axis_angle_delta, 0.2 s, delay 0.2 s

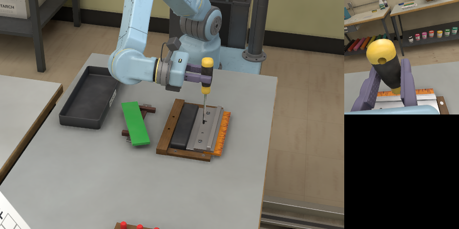R 621 105 187, -6 100 -6, 100 6 1, 30. Camera 1795 258 903, -80 -16 -57, -21 98 3

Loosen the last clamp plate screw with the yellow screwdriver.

position: 4.7 -0.5 -1.0; rotation: 0.00 -0.01 -1.00 16.0; gripper: 0.0
